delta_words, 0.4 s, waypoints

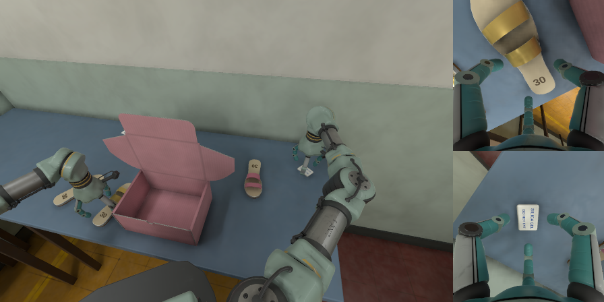R 297 687 584, -1 100 0, -100 -1 -9, 71, tips 0 -43 146, 37 22 147, -38 22 147. L -481 689 411, 0 100 0, 91 0 -40, 93, tips 0 55 147, 47 -27 147, -47 -27 147. Base. Camera 721, -3 71 70, 100 4 0

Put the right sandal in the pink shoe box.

R right 1 down 22 tipaway 0 open 1t500500500i500500500m499500500 L left 1 down 20 near 1 tipaway 0 open 1t500500500i500500500m500500500 B500500500
